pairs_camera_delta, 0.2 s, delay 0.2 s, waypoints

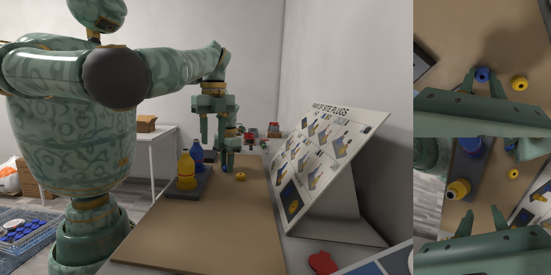R 18 4 569, 0 98 22, 92 -9 39, 40. L 76 112 767, 1 98 22, 49 19 -85, 32. Camera 303, -1 -98 -22

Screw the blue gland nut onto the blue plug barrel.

R: position x=+18 y=+0 z=-3 rotation rx=+0.1 ry=-27.2 rz=-6.6 | L: position x=+0 y=-7 z=-2 rotation rx=+0.0 ry=+0.3 rz=+0.0 grip=-32
